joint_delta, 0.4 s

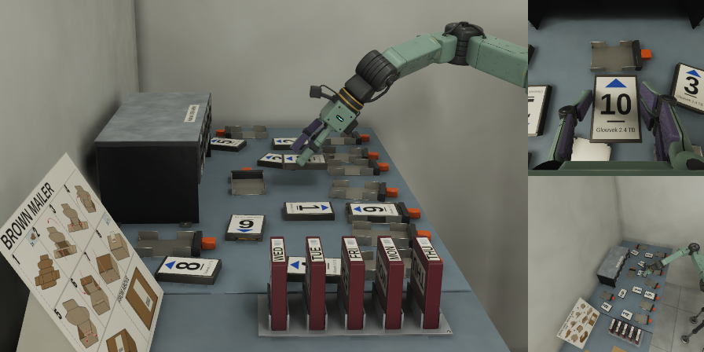R joints 55 98 -90 121 -118 63 61, 794 79 78, 63 15 -76, 24 -97 0, 69. Torso joints 618. Base. Camera 498 1612 549, 23 -92 -32, -97 -24 0

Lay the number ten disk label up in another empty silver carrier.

R679493506553553432367491 B500500500
